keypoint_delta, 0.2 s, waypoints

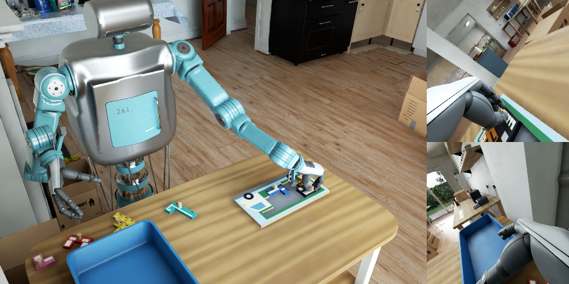R -344 683 786, 85 52 -8, -22 23 -95, 96, tips 15 -12 123, 21 106 124, 4 106 125. L 359 869 1050, 15 97 17, -95 19 -23, 6, tips 16 -35 124, 21 -55 125, 4 -57 125. Base. Camera 1706, 0 54 84, 100 0 0

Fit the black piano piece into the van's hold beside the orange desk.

R500500500 L500502500504499501496501499t500501500i500499500m500501500
